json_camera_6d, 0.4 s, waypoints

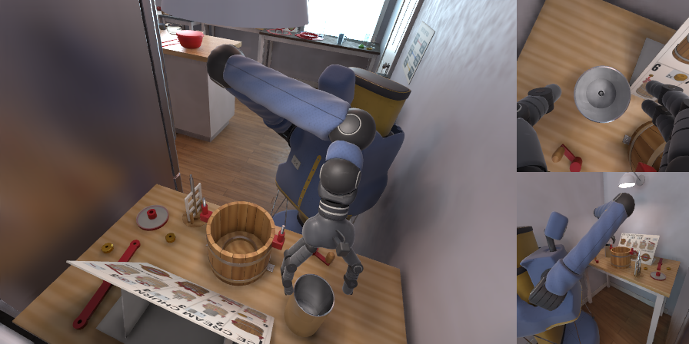R 139 259 558, -10 96 27, -100 -9 -4, 118, tips 0 -71 177, 15 70 178, -15 70 178. Base. Camera 738, 8 -76 -65
{"arm": {"position": [0.139, 0.259, 0.558], "rotation": [0.010, 0.273, -0.962, -0.995, -0.091, -0.036], "gripper": 0.118, "thumb": [0.000, -0.071, 0.177], "index": [0.015, 0.070, 0.178], "middle": [-0.015, 0.070, 0.178]}, "base": [0.000, 0.000, 0.000]}

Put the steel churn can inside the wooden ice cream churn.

{"arm": {"position": [0.133, 0.300, 0.591], "rotation": [0.008, 0.268, -0.963, -0.996, -0.085, -0.032], "gripper": 0.118, "thumb": [0.000, -0.071, 0.176], "index": [0.015, 0.070, 0.178], "middle": [-0.015, 0.070, 0.178]}, "base": [0.000, 0.000, 0.000]}
